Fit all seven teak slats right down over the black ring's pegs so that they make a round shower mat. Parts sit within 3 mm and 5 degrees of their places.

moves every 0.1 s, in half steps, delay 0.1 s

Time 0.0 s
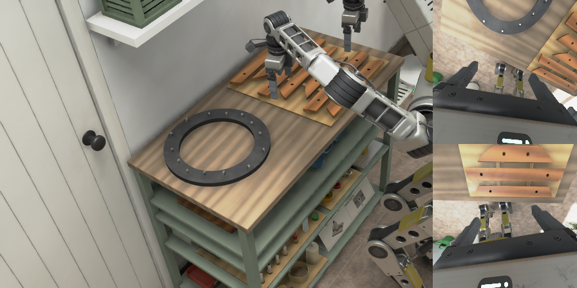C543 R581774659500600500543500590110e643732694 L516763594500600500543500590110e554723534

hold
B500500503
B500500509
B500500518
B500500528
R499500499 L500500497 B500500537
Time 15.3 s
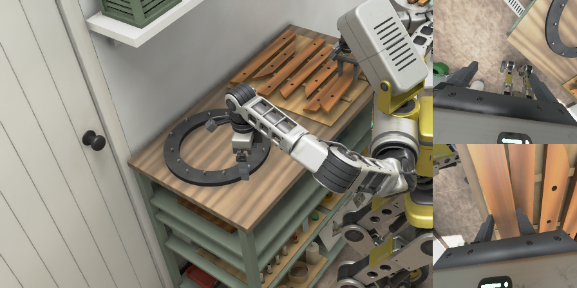C543 R577819668500600501416499554047e649770669 L488763515500600500523500597110e538725466

R403498465500430500500
R407500466499426502500
R410500466499426502500
R411500464499426502500
R411498462502426501500
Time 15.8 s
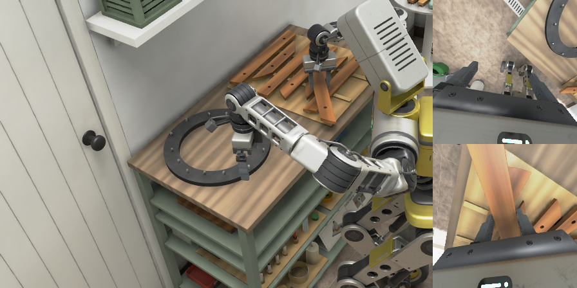C543 R551819658500600500400500491047e618774683 L488763515500600500523500597110e538725465

R415498457500426500500
R417500454499426502500e396506490
R420500450499428502500
R419498448500428503500
R423498443500426500500
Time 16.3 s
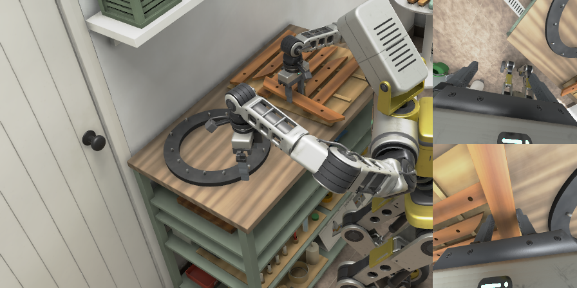C543 R527819646500600500429500429047e589778682 L488763515500600500523500597110e538726466

R425498440500426500500
R429500438499426502500
R432500435499426502500
R434500431500426500500
R435498430502426501500
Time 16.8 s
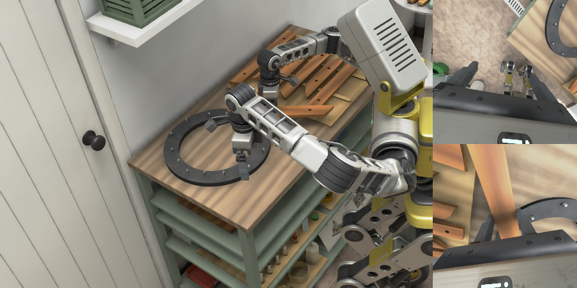C543 R507819630501600499492499400047e564779671 L488763515500600500523500597110e538725466

R438498427500426503500
R439498425499426502500
R439500422500428500500
R435500417500434500500
R432506415499448502500
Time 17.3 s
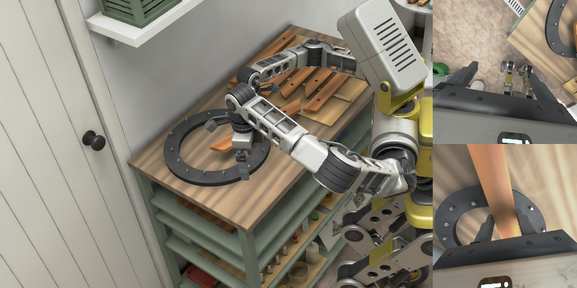C543 R490819609501600500558500419047e545778653 L488763515500600500523500597110e538725466

R435512417499462502500
R452522441502480501500
R474524468500494503500
R490518490499500502500
hold
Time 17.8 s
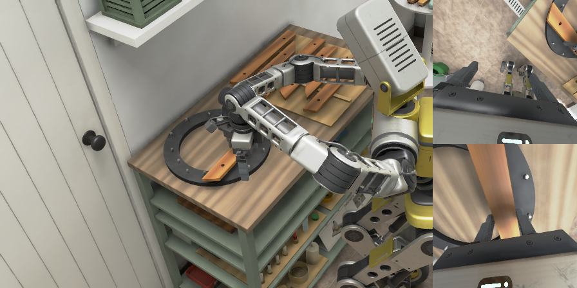C543 R476823591500600501580500440047e535777632 L488763515500600500523500597110e538725466

hold
hold
R502504501500498500500
R503510502
R502514501
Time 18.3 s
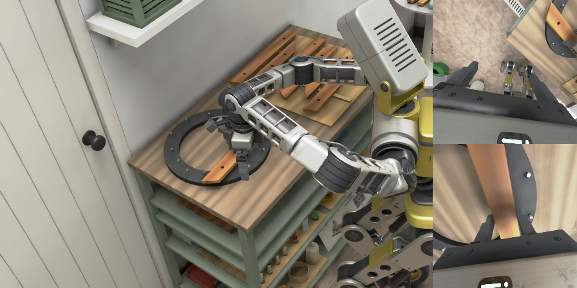C543 R476825591500600500580500440047e535778632 L488763515500600500523500597110e538725466

R501516498
R501516498
R500516500499500502510
R500508500500500500508
R500504500
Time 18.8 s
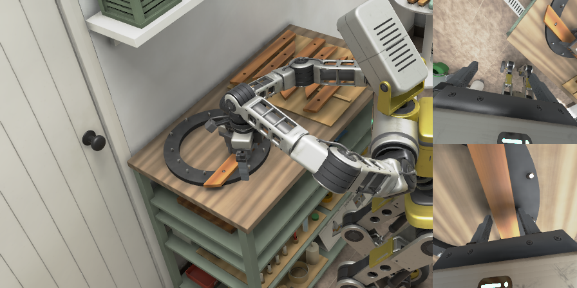C543 R476829591500600500580500440057e535780633 L488763515500600500523500597110e538725466

hold
hold
hold
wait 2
R502482501
R505464504
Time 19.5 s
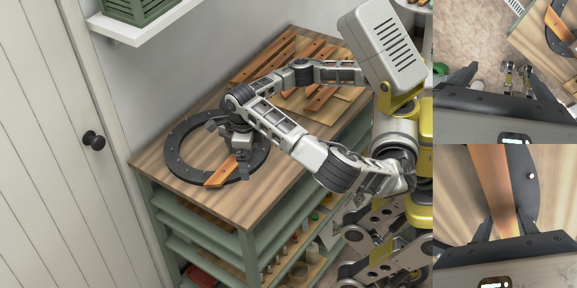C543 R476829591500600500580500440055e535780632 L488763515500600500523500597110e538725466

R521454519
R543456539
R567468564
R584486578
R594498585498502499500
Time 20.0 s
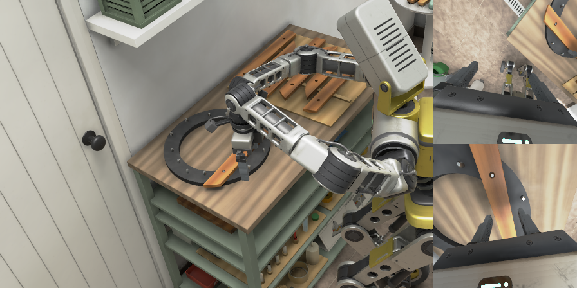C543 R487818602499600500580501440055e540777644 L488763515500600500523500597110e538725466

R595500586
R595500586
R596502585
R595502586500502497500
R595502586
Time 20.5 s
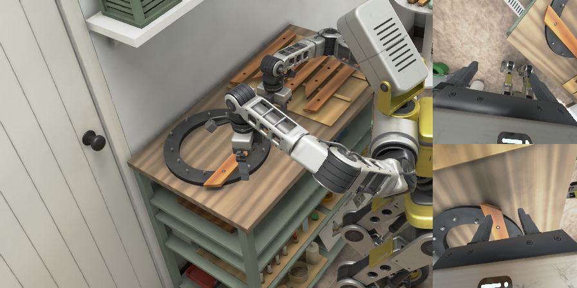C543 R513818625499600500580500439055e563779670 L488763515500600500523500597110e538726466

R595502586
R595500586501502498500
R595500586
R595502586
R595502586
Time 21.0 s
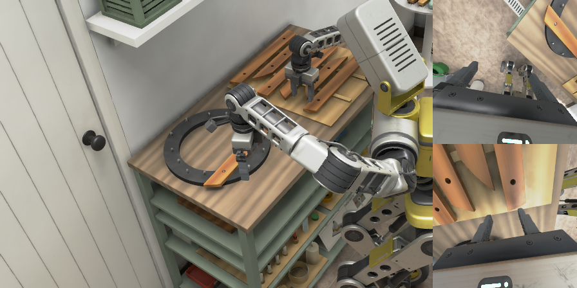C543 R539818648500600500579500438055e596778683 L488763515500600500523500597110e538725466

R595500586500502500500
R594500585
R592502584
R587512577e602488460
R576524569e578494462
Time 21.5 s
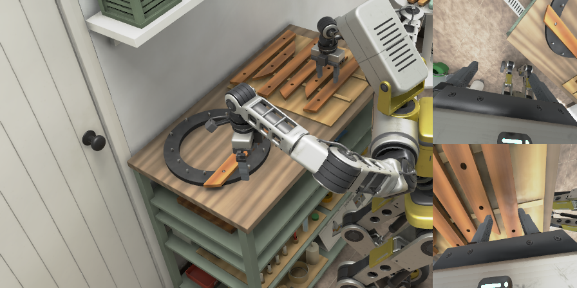C543 R564819671499600500578500437055e633772678 L488763515500600500523500597110e538725466

R549532545e549490472
R524534521e517492488
R506520505
R500506503
R500502500
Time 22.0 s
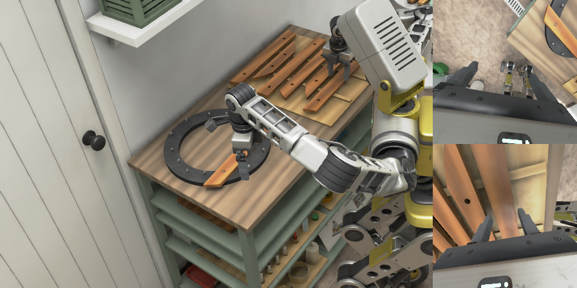C543 R573826679499600500578500438055e645770672 L488763515500600500523500597110e538725465

hold
hold
hold
R498508499
R498516499501502498500
R498516499
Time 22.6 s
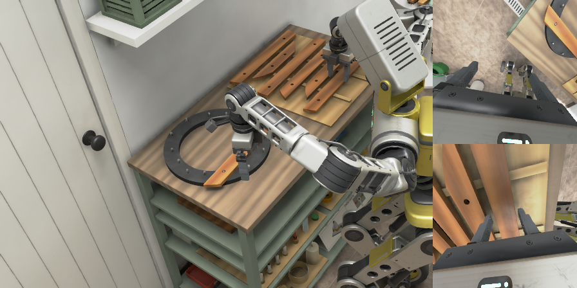C543 R573827679500600500578500437055e645770672 L488763515500600500523500597110e538725465

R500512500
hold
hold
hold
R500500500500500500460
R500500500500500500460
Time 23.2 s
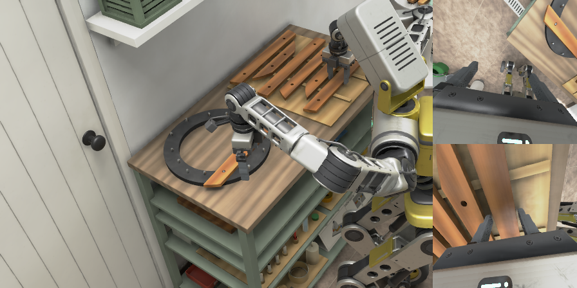C543 R573829679500600500578500437055e644770672 L488763515500600500523500597110e538725465

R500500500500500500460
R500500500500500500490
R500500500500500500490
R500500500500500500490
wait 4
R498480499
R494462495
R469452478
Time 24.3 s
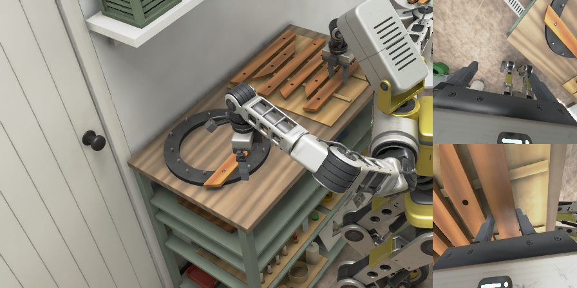C543 R573826679500600500577500437047e644770672 L488763515500600500523500597110e538725465

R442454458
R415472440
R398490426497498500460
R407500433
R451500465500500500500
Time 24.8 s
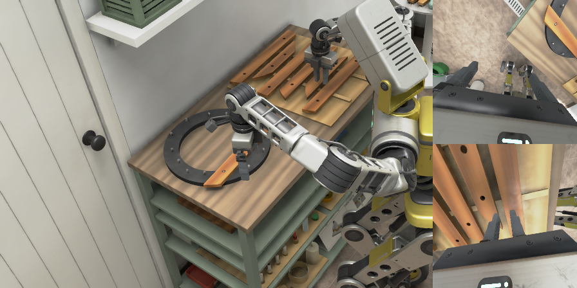C543 R553818664500600499578499438007e625773681 L488763515500600500523500597110e538725465

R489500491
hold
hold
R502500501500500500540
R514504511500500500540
